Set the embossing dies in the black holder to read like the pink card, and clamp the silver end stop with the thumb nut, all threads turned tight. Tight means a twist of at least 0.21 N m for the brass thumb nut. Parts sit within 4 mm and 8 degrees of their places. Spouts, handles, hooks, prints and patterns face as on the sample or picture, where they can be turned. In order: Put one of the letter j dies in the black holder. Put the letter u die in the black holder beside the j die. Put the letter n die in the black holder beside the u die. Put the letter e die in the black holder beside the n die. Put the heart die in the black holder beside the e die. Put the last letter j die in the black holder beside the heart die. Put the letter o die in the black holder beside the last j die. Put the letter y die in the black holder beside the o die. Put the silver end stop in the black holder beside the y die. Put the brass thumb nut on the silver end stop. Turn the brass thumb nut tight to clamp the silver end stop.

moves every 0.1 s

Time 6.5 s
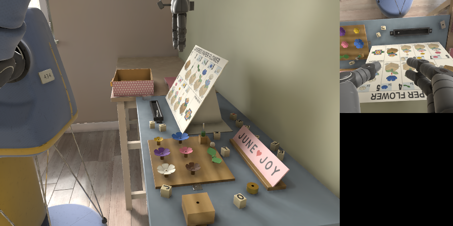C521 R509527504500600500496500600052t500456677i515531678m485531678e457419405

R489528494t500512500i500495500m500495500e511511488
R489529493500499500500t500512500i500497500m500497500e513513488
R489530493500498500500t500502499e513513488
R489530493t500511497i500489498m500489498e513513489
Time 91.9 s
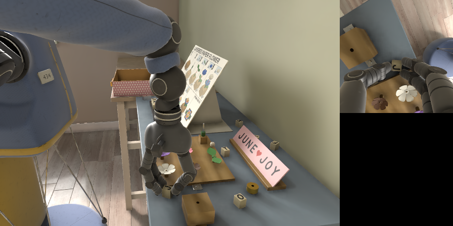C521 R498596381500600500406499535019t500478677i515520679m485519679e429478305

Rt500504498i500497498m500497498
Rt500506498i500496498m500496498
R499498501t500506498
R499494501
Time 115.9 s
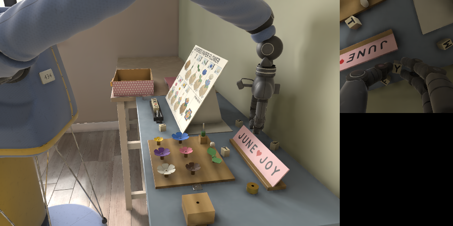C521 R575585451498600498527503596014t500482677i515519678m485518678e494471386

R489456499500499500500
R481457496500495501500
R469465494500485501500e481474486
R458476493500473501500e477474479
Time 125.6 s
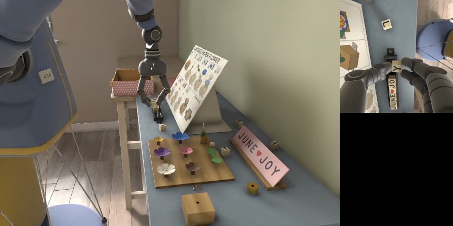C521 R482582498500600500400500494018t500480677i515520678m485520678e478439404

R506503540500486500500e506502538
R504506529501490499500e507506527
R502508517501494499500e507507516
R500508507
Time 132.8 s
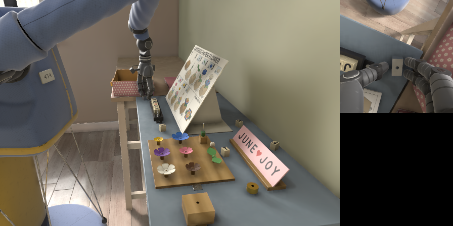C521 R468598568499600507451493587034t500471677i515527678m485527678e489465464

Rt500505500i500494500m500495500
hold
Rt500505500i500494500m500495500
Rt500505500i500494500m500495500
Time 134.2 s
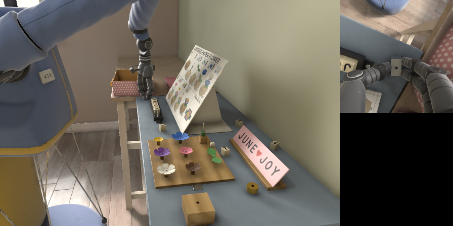C521 R468598568499600507451493587019t500478676i515519678m485521678e489465464

R499492500
R500486499
R500479498499499500500
R501474493499496500500
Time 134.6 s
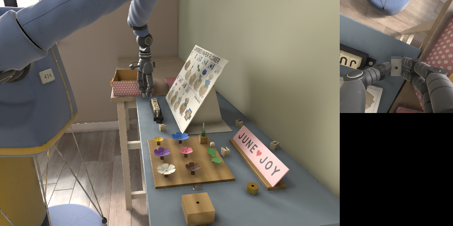C521 R469592567499600507451494587019t500478676i515519678m485521678e488462462

R503473486499492500500
R507476473499485501500e496479471
R512481458499476501500e497477459
R515487447500469500500e498480451
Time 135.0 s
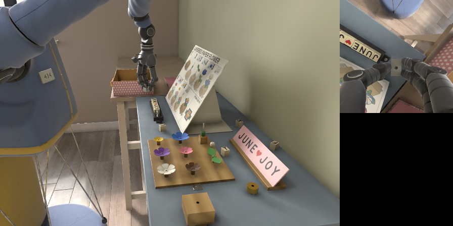C521 R472582555497600505431494573019t500478676i515519678m485521678e486453449

R517494441500465500500e497483447
R518498438500462500500e495485447
R517499438500462500500e494486448
R516500443500465500500e493489454
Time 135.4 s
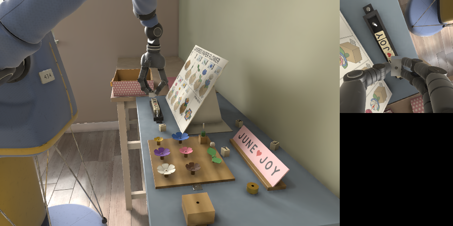C521 R480581528495600504403494524019t500478676i515519678m485521678e484445425

R514503450500469500500e493492462
R510506463500476500500
R506507479500486499500
R502508491499493499500
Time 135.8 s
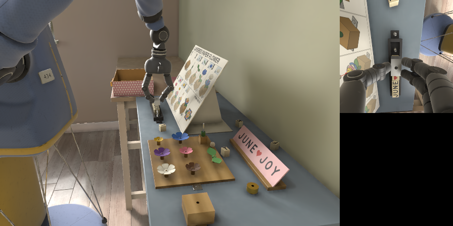C521 R485583511493600504401494488019t500478676i515519678m485521678e482443411

R499506498
R499503501
hold
hold
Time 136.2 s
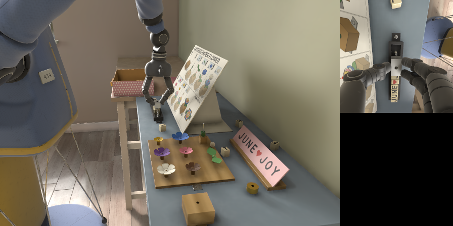C521 R485585510494600503401494486019t500478676i515519678m485521678e482444412

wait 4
R499499502
hold
hold
hold
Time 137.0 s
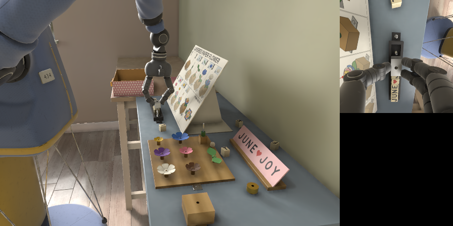C521 R485585510494600503401494486019t500478676i515519678m485521678e482444412

R499499498
R500500494
R500501491
R500501489
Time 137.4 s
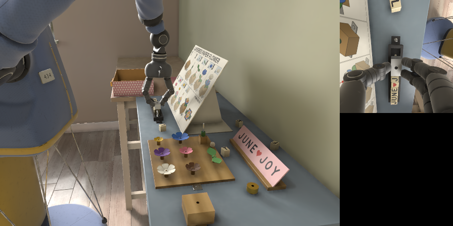C521 R486586507494600503401494486019t500478676i515519678m485521678e482444410

R500502491
R500502495
R499502498
R499503500
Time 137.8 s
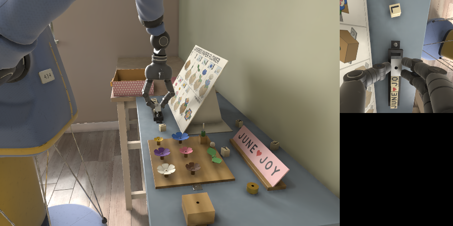C521 R486587505494600503401494486019t500478676i515519678m485521678e483445407

R499503501
R499503501e501502502
R499505501e502503502
R499507501e504506502
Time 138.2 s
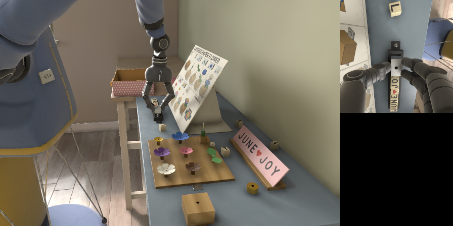C521 R486590505494600503401494486019t500478676i515519678m485521678e483446408

R499509501e506507502
R499509501e506508502
R499507501e504506501
R499504501
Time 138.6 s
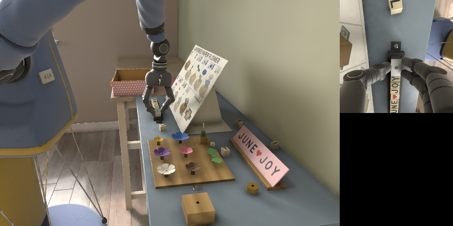C521 R486594505494600503401494486019t500478676i515519678m485521678e485448409

hold
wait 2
Rt500504499i500497499m500497499
Rt500499500i500499500m500499500
Rt500499500i500502500m500502500
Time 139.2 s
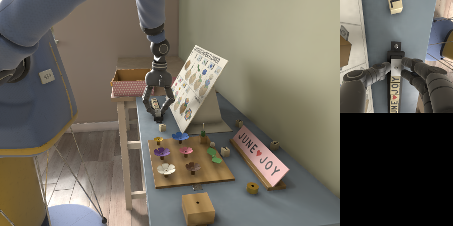C521 R486594505494600503401494486020t500477677i515520678m485521678e485449410

Rt500498500i500503500m500503500
Rt500497500i500504500m500504500
Rt500493500i500508500m500507500
hold
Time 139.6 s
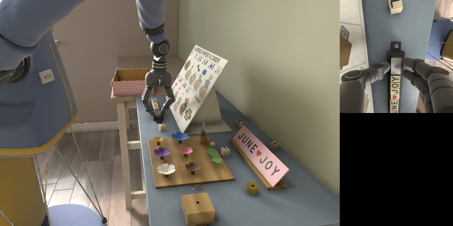C521 R486594505494600503401494486029t500473677i515524678m485525678e485449409

hold
hold
hold
R499497500
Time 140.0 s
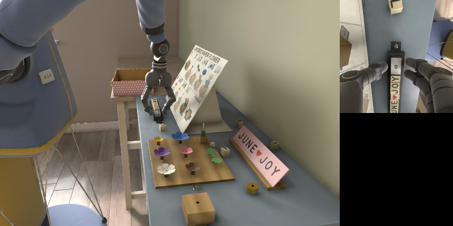C521 R486594505494600503401494486037t500469677i515529678m485529678e485449409

R500492500
R500486500
R500480500
R501476496500499500500
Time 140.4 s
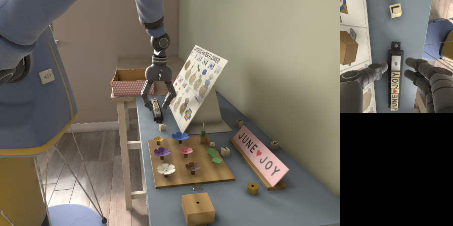C521 R486587504494600503401494486037t500469677i515529678m485529678e483446407

R504475489500497500500e486485483
R506477476500494499500e483484475
R509482462500491499500e483488464
R513488451500488499500e483493457
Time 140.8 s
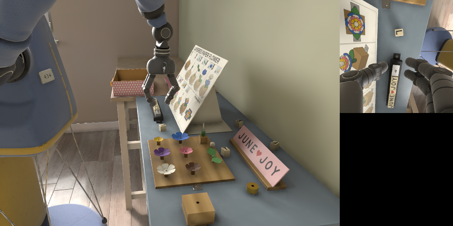C521 R490578490495600503403496475037t500469677i515529678m485529678e475439395

R515495445500486499500e482497455
R516499442499485499500e482499456
R518499442499485498500e481500457
R519499443499485498500e481501460
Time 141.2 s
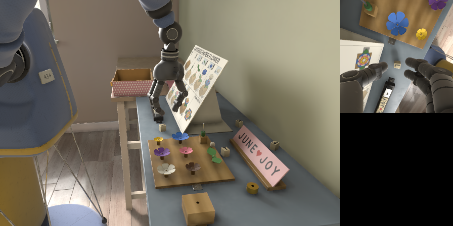C521 R498578464496600503412498453037t500469677i515529678m485529678e467438375

R521499444499485498500e481502463
R524498445499485498500e488515457
R525499445498485498500e498537446
R528500445498485498500e501548445
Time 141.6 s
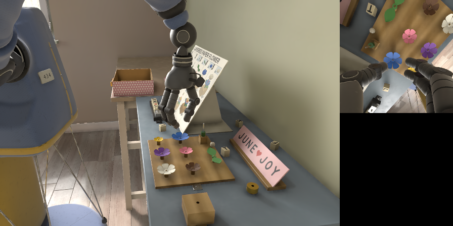C521 R509578439498600502425500434037t500469677i515529678m485529678e461446353

R531500447498485498500e495534459
R532499449498485499500e490516474
R533498452498485499500e494520476
R535498452498485499500e497522478
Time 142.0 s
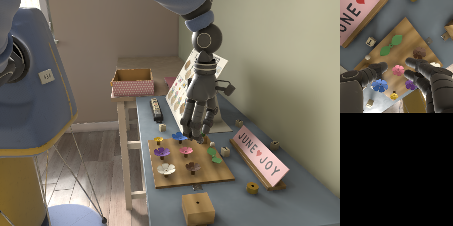C521 R522578419499600501440500420037t500469677i515529678m485529678e457458337

R538500451499485499500e497513486
R540500452499486499500e499506494
R540500455498486499500e503505499
R537504460498486499500e507506502
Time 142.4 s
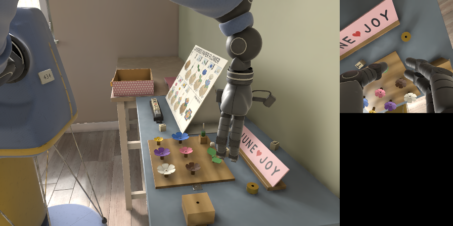C521 R542579395499600501462500407037t500469677i515529678m485529678e456462333

R534510466499488498500e510511501
R526515474499491498500e511521496
R516517484499495499500e511524495
R508515493499498499500e509518497
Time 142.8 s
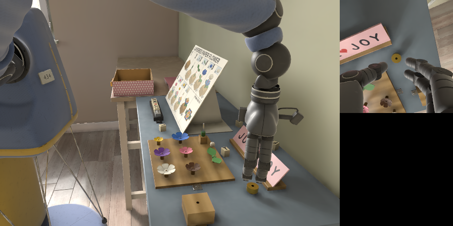C521 R551585385499600501473500404037t500469677i515529678m485529678e460468332

R502510499499499499500e506510499
R499505502
R499502502
hold
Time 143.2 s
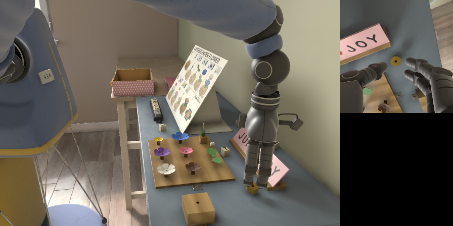C521 R552589384500600500474500403037t500469677i515529678m485529678e461471332

hold
hold
R500501502
R501505503
R501509503
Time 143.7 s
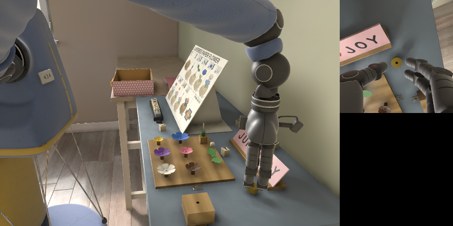C521 R553591385500600500474500403037t500469677i515529678m485529678e462471332

R501511502
R500511501
R499510501
R499507501
